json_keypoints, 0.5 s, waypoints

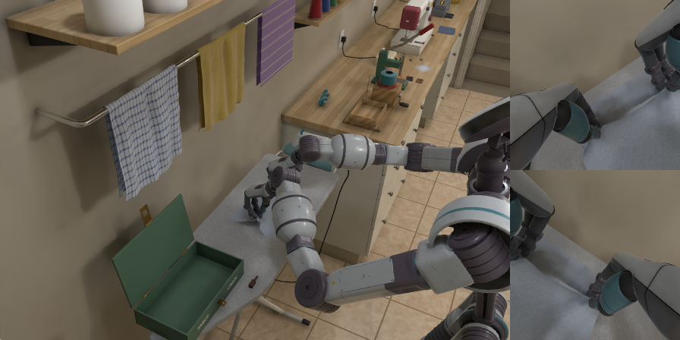R 782 -278 926, 0 0 -100, 100 3 0, 0, tips 21 48 153, 34 61 155, 5 60 153. L 775 -93 929, 0 0 -100, -100 -2 0, 0, tips 19 -47 154, 26 -64 155, 5 -60 154. Base. Camera 93 1224 2210, 38 -72 -59, -88 -48 2
{"right": {"points": [781.8, -278.3, 1045.6, 772.1, -278.7, 925.6, 792.1, -278.1, 925.6], "thumb": [21.4, 48.4, 153.1], "index": [34.5, 61.3, 154.7], "middle": [5.5, 60.2, 153.3]}, "left": {"points": [775.6, -92.9, 1049.4, 765.4, -92.9, 929.4, 785.4, -92.6, 929.4], "thumb": [18.7, -47.4, 154.4], "index": [25.7, -64.4, 155.1], "middle": [5.1, -60.5, 153.9]}, "base": [0.0, 0.0, 0.000]}

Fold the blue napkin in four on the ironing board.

{"right": {"points": [782.0, -277.4, 1101.9, 779.0, -277.7, 981.5, 799.2, -277.2, 982.7], "thumb": [24.4, 73.2, 143.5], "index": [28.1, 44.3, 147.4], "middle": [6.2, 55.0, 150.7]}, "left": {"points": [776.3, -94.3, 1102.9, 772.8, -93.6, 982.6, 792.8, -93.5, 983.7], "thumb": [23.9, -78.0, 142.8], "index": [28.8, -44.1, 147.0], "middle": [6.2, -54.1, 150.7]}}
